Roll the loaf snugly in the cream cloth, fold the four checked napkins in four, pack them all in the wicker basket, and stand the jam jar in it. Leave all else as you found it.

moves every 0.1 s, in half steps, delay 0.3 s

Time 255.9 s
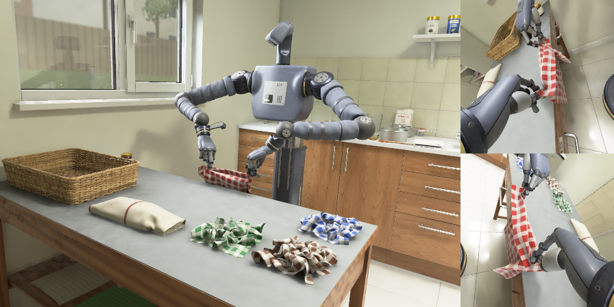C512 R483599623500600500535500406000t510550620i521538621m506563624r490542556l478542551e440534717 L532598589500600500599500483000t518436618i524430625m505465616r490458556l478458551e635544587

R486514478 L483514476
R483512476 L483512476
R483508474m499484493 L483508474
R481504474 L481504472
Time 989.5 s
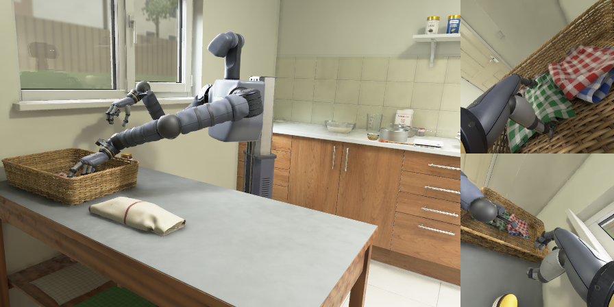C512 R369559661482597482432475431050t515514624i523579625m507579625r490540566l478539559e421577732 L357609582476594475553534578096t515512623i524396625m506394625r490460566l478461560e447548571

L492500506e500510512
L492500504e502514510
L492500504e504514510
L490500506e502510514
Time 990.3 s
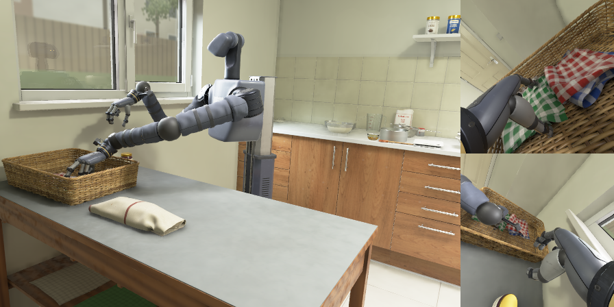C512 R369559660482597482432475431050t515514624i523579625m507579625r490540566l478539559e421577732 L353609584476594475553534577096t515512623i524396625m506394625r490460566l478461560e446551576

L492500504t501500500
L496500502
hold
hold
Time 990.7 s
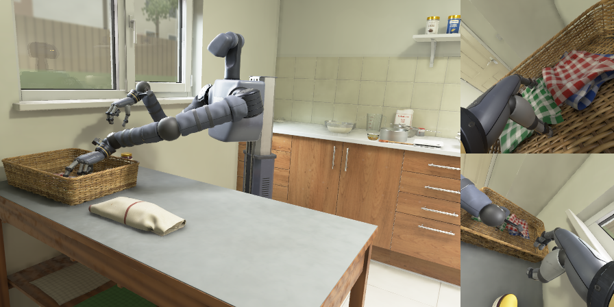C512 R369559661482597482432475431050t515514624i523579625m507579625r490540566l478539559e421577732 L351609586476594475553534577096t515512623i524396625m506394625r490460566l478461560e446552579

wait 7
Lt500500499
hold
hold
Lt501498500
Lt500499501
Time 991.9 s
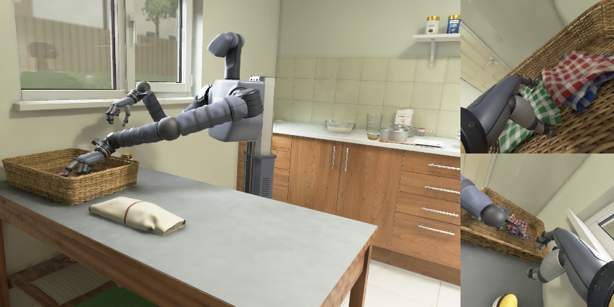C512 R369559661482597482432475431050t515514624i523579625m507579625r490540566l478539559e421577732 L351609586476594475553534577096t515512623i524396625m506394625r490460566l478461560e445552580

hold
Lt500501501
hold
Lt500501500
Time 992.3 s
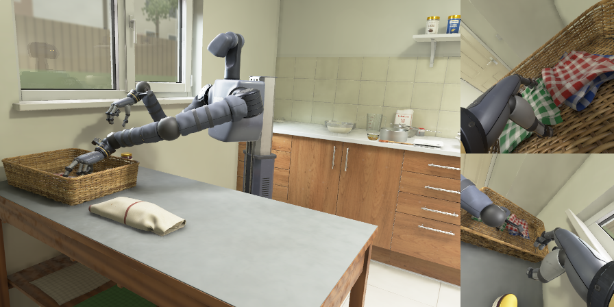C512 R369559661482597482432475431050t515514624i523579625m507579625r490540566l478539559e421577732 L351609586476594475553534577096t516511622i524396625m506394625r490460566l478461560e445552580

hold
hold
L502498502
L502496504t499500500
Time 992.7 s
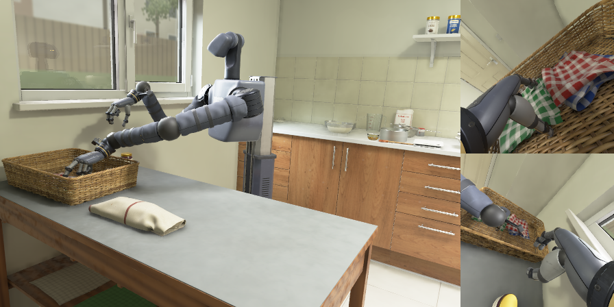C512 R369559661482597482432475431050t515514624i523579625m507579625r490540566l478539559e421577732 L351609586476594475553534577096t516512623i524396625m506394625r490460566l478461560e445552580

L504492506
L508488510
L512484512
L514480510
L516474506502500500500
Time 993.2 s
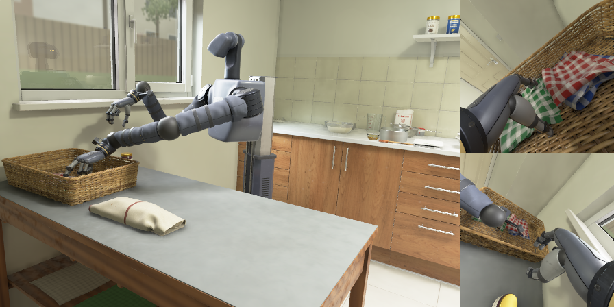C512 R369559661482597482432475431050t515514624i523579625m507579625r490540566l478539559e421577732 L351608587476594475553535577096t515512623i524396625m506394625r490460566l478461560e445552580

L520470506
L520472506
L514478504
L508488502
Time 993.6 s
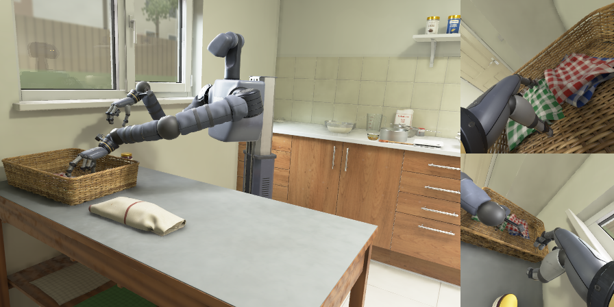C512 R369559661482597482432475431050t515514624i523579625m507579625r490540566l478539559e421577732 L354604589476594475553534577096t515512623i524396625m506394625r490460566l478461560e446550576

L504496500
hold
hold
L506484498500504500500
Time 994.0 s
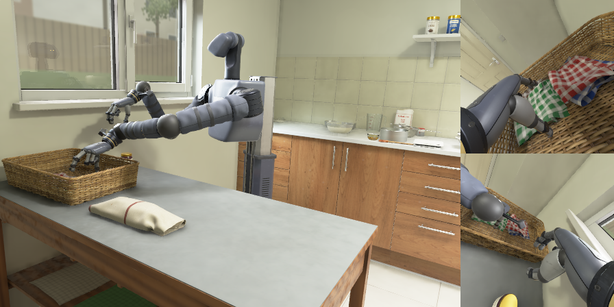C512 R369559661482597482432475431050t515514624i523579625m507579625r490540566l478539559e421577732 L358599590476594475553534578096t515512623i524396625m506394625r490460566l478461560e446548572

L514468498500506500500
L522448494500506500500e507470460
L528434491500508500500
L532428489498510500500
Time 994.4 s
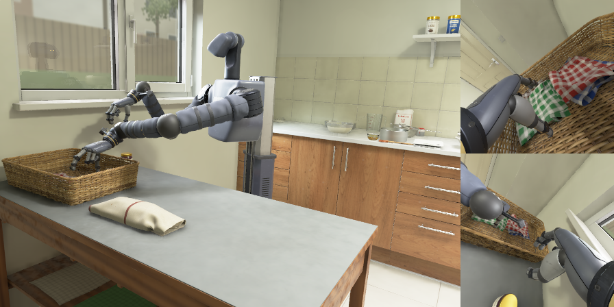C512 R369559661482597482432475431050t515514624i523579625m507579625r490540566l478539559e421577732 L358597589476594476555534577096t515512623i524396625m506394625r490460566l478461560e447548571

L534432491498510500500
L540440485500510498500
L548450479500512498500e531466439
L557462471498516498500e542470429
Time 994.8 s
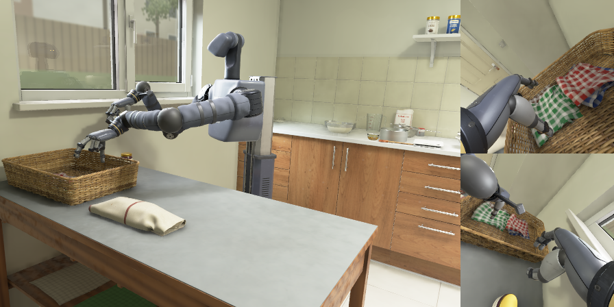C512 R369559661482597482432475431050t515514624i523579625m507579625r490540566l478539559e421577732 L364585588474594477559535573096t515512623i524396625m506394625r490460566l478461560e449541561

L567472465498518498500
L571476460498520498500
L569478460498520496500
L569478462498520496500
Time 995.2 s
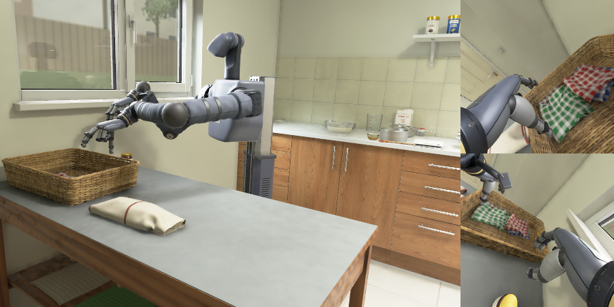C512 R369559661482597482432475431050t515514624i523579625m507579625r490540566l478539559e421577732 L376573583472594478567535566096t515512623i524396625m506394625r490460566l478461560e456535548

L569476462498518498500
L569476462500518498500e583478440
L569478462500520498500
L569482462498520498500
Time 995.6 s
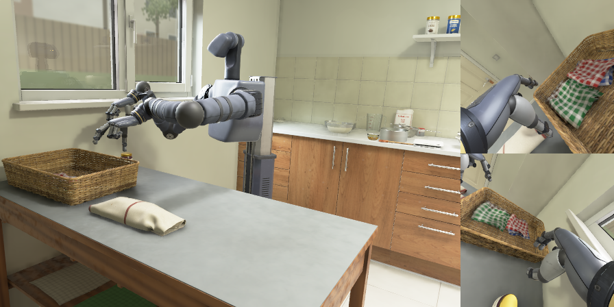C512 R369559660482597482432475431050t515514624i523579625m507579625r490540566l478539559e421577732 L391568575471594481576535554096t515512623i524396625m506394625r490460566l478461560e470533533

L567488461498518498500
L565494461500518498500
L565498461500518498500
L565500461500518500500
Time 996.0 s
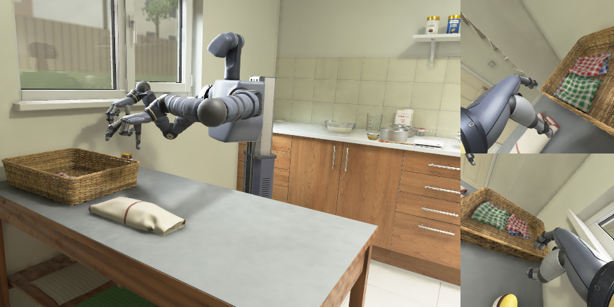C512 R369559660482597482432475431050t515514624i523579625m507579625r490540566l478539559e421577732 L406564567469594484584535542096t515512623i524396625m506394625r490460566l478461560e489529521

L563500461500518500500e624488485
L563500461500518500500
L563498461500518500500
L563500461502520500500
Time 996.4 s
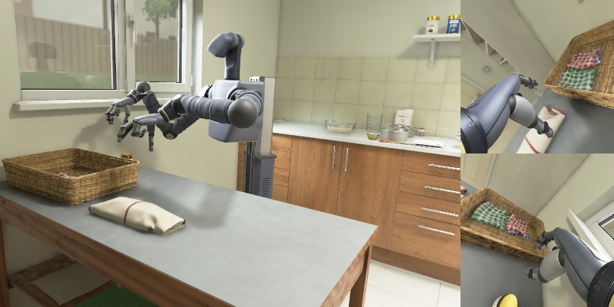C512 R369559660482597482432475431050t515514624i523579625m507579625r490540566l478539559e421577732 L420564558467594489589535530096t515512623i524396625m506394625r490460566l478461560e513528515

L563500461502520498500
L565502459500518498500
L561500461500518500500
L549498469500514500500
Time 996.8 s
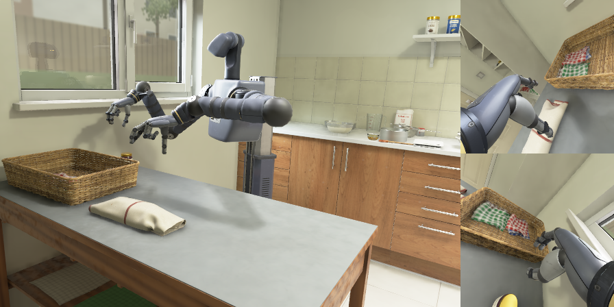C512 R369559660482597482432475431050t515514624i523579625m507579625r490540566l478539559e421577732 L433564550466594494592534517096t515512623i524396625m506394625r490460566l478461560e540526516

L536498477500510500500
L518502488500506500500
hold
hold
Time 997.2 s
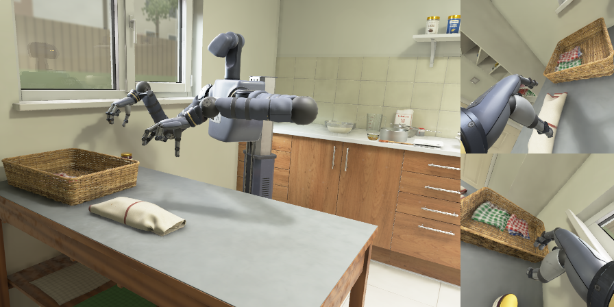C512 R369559660482597482432475431050t515514624i523579625m507579625r490540566l478539559e421577732 L445563543466594497594534507096t515512623i524396625m506394625r490460566l478461560e561525524

L500500500
hold
B500500501
B500500508
B500500522
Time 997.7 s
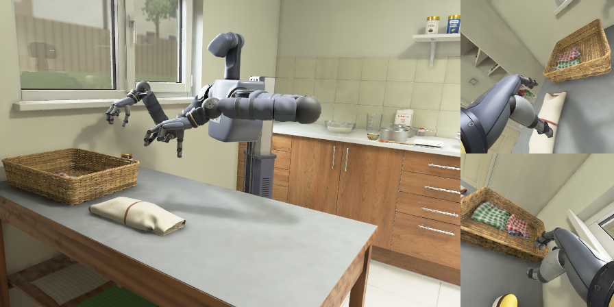C512 R369559660482597482432475431050t515514624i523579625m507579625r490540566l478539559e421577732 L447564541466594498594534505096t515512623i524396625m506394625r490460566l478461560e565524526

R500500498 B500500538
L504500498 B500500552
R502498496 B500500562
B500500569
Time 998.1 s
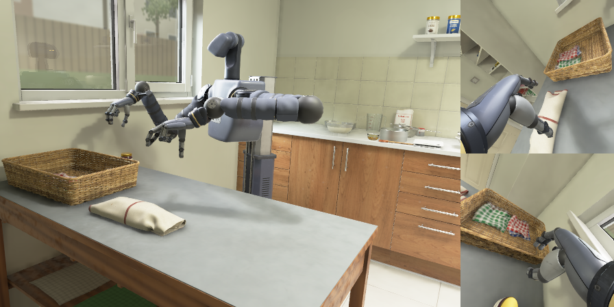C512 R369559659483597482433475430050t515514624i523579625m507579625r490540566l478539559e419577730 L448564541466594497594534506096t515512623i524396625m506394625r490460566l478461560e568524528

R502500498 B500500572
B500500571
L502500500 B500500566
B500500558
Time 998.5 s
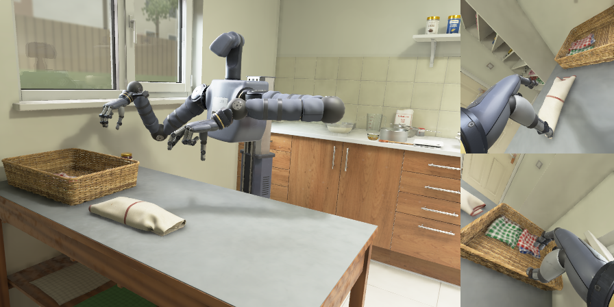C512 R371559630486597479447475419050t515514624i523579625m507579625r490540566l478539559e407577711 L472564530467594491591534524096t515512623i524396625m506394625r490460566l478461560e590524539

B500500547
R498500502 B500500534
R496500504 L496500500 B500500518
hold
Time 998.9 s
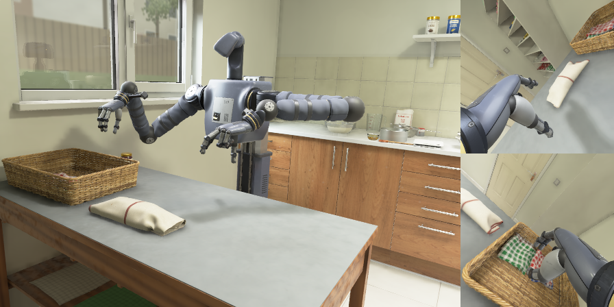C512 R380559602491597477464475410050t515514624i523579625m507579625r490540566l478539559e398577688 L498564524469594485584534542096t515512623i524396625m506394625r490460566l478461560e612524557

L496500502
hold
hold
hold
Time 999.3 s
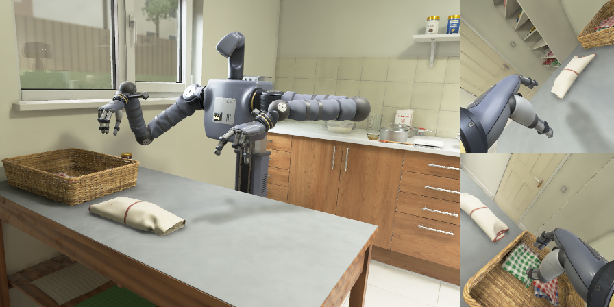C512 R383559593492597476471475408050t515514624i523579625m507579625r490540566l478539559e396577681 L506564523470594483581534547096t515512623i524396625m506394625r490460566l478461560e618524563

Ri500501500
Rt500494501i500509500m500503500r500500501
Rt499478499i500525495m499517498r499502514l501499504
Rt499463492i498540487m498533493r496524541l499507530
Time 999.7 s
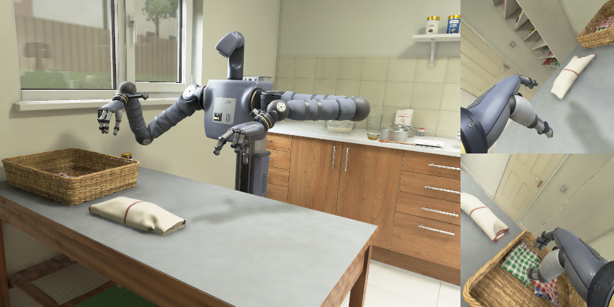C512 R383559594492597476470475408050t515514624i523579625m507579625r490540566l478539559e396577681 L506564523470594483581534547096t515512623i524396625m506394625r490460566l478461560e618524563

Rt501462485i498537484m498540486r494564545l494541545
Rt499472485i498524488m498533485r496587520l489579524
Rt500485488i499512492r500566496l492577493
Rt501494494r503530489l497544479
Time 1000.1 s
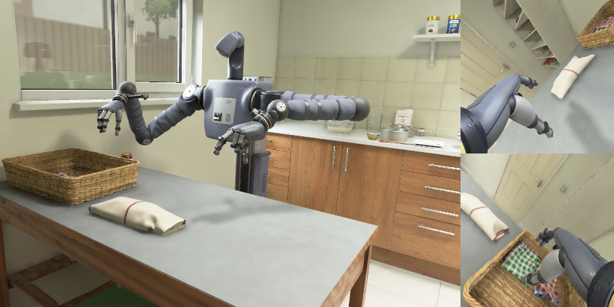C512 R383559594492597476470475408078t514500625i524597623m506590625r490540576l479538563e396577681 L506564523470594483581534547096t515512623i524396625m506394625r490460566l478461560e618524563

Rt501498497r502508495l500514487
R502500498l500504495e506494504 Le500488500
R508502486500502500500l500502497
R517506472502504500500
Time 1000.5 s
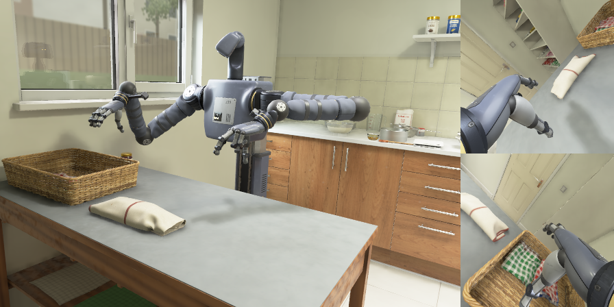C512 R383559594492597476470475408096t514464607i521629607m504629609r486628606l469621589e396577681 L506564523470594483581534547096t515512623i524396625m506394625r490460566l478461560e618524563

R529508453502504500500l500501500
R539508439502506498500
R541510433504506498500
R541512433504506500500
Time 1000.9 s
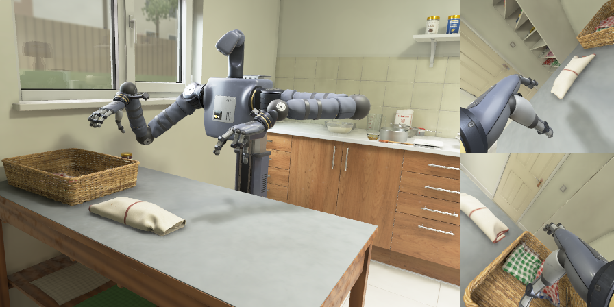C512 R385559591492597477469475408096t515464606i521630607m504630608r487630605l469625583e397576679 L506564523470594483581534547096t515512623i524396625m506394625r490460566l478461560e618523562

R541510433502506500500
R543510435502508498500
R543510435504508498500
R541512433504506500500
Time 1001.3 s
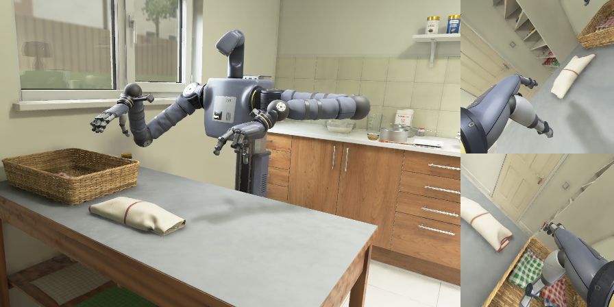C512 R393562577492598480465478409096t515464606i521630607m504630608r487630605l469625583e399577665 L506564523470594483581534547096t515512623i524396625m506394625r490460566l478461560e618523562

R541512433502506500500
R541512435502506500500t500503504i500495504m500496504r500496504l501497504
R539514437502506498500t500504505i500495505m500495505r500495504
R537520439502508498500t500504504i500495504m500495504r500495504l501497504e521488452
